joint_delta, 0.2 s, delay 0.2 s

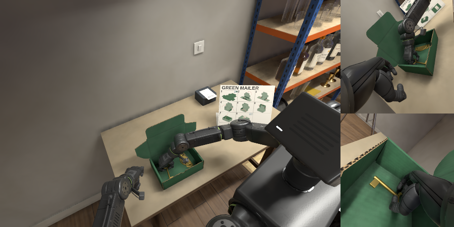R joints 56 11 -78 75 63 -49 -10, 509 99 786, -1 0 -100, 35 94 -1, 9, tips 15 24 90, 15 54 92, 5 36 62, -8 33 55, -18 33 50. L joints 67 80 -77 117 96 -40 -20, 464 258 940, 8 -10 -99, -64 76 -13, 15, tips 14 -20 90, 14 -59 92, 5 -36 62, -9 -34 55, -18 -33 50. Torso joints 712. Base. Camera 56 345 1672, 61 -41 -68, -62 -78 -8

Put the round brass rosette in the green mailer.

R525514513544505463528502t499498500i499503500m500500500r500500500l500499501 L500500500500500500500499t500500500i500500500m500500500l500500500 B500500500
